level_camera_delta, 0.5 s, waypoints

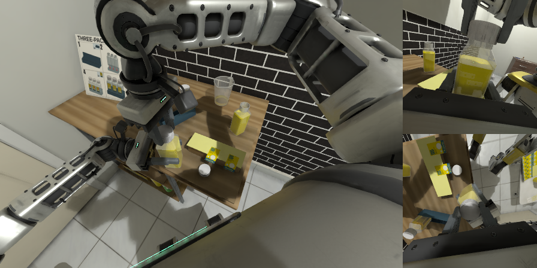R -89 257 205, 0 100 0, -40 0 -92, 41. L -73 344 205, 100 0 -4, -4 0 -100, 52. Base. Head -24 52. Camera 499, 0 79 61, 100 0 0

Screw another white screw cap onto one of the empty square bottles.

R500500499499628500490 L500500501500500500490
